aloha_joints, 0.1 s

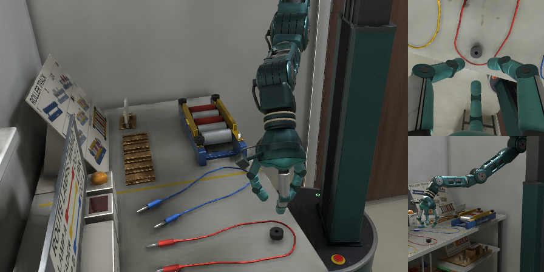R joints -77 51 41 13 -54 159, 194 608 106, 0 0 -100, 8 -100 0, 41, tips 0 -29 153, 25 15 152, -25 14 152. Torso joints 637. Base. Camera 277 1278 603, 8 -88 -46, -100 -7 -5
[-1.352, 0.885, 0.720, 0.235, -0.937, 2.771, 0.28, 0.000, -0.029, 0.153, 0.025, 0.015, 0.152, -0.025, 0.014, 0.152, 0.637, 0.000, 0.000, 0.000]

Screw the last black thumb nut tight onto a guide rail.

[-1.352, 0.883, 0.744, 0.231, -0.959, 2.778, 0.28, 0.000, -0.029, 0.153, 0.025, 0.015, 0.152, -0.025, 0.014, 0.153, 0.612, 0.000, 0.000, 0.000]
